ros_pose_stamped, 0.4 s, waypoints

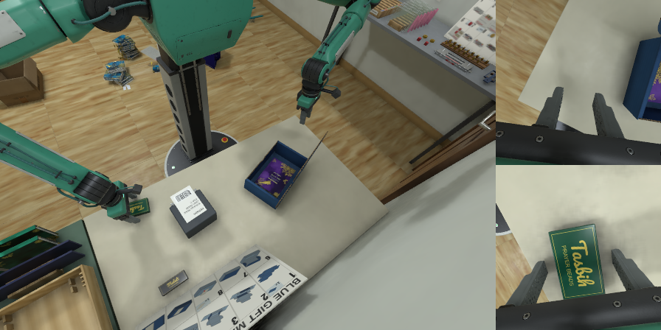R 324 -463 814, 6 19 -98, 95 -30 0, 86. L 421 265 941, 16 5 -99, 29 -96 0, 40. Base. Camera 749 -364 1613, -36 37 -86, 61 79 9
right_pose: {position: {x: 0.3238, y: -0.4634, z: 0.8145}, orientation: {x: -0.802, y: -0.589, z: -0.080, w: 0.061}}
right_gripper: {position: 0.0860}
left_pose: {position: {x: 0.4205, y: 0.2651, z: 0.9406}, orientation: {x: -0.986, y: -0.146, z: -0.085, w: 0.011}}
left_gripper: {position: 0.0398}
base: {forward: 0.0000, left: 0.0000, turn_left: 0.000}

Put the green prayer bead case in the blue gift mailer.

right_pose: {position: {x: 0.3240, y: -0.4631, z: 0.8137}, orientation: {x: -0.802, y: -0.589, z: -0.080, w: 0.059}}
right_gripper: {position: 0.0459}
left_pose: {position: {x: 0.4206, y: 0.2649, z: 0.9405}, orientation: {x: -0.985, y: -0.147, z: -0.085, w: 0.012}}
